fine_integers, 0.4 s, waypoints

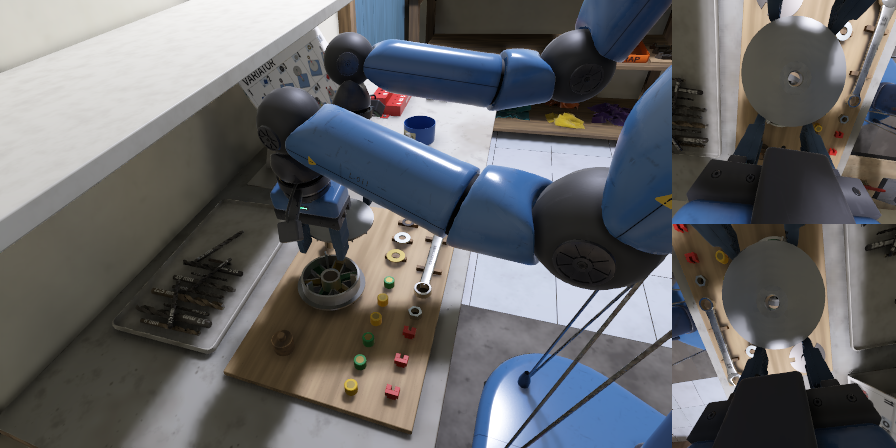R 525 -49 126, 0 16 -99, 100 3 0, 50. L 520 83 124, 0 -16 -99, -100 -3 0, 51. Base. Camera 283 499 544, 35 -70 -62, -92 -39 -9
52453,-4906,12611,-21024,-21735,-1675,5000,51975,8279,12364,21703,-21047,1690,5080,0,0,0

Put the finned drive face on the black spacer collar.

52406,-4354,12731,-20966,-21647,-1896,4963,51957,7767,12486,21625,-20957,1854,5046,6,-1281,-152
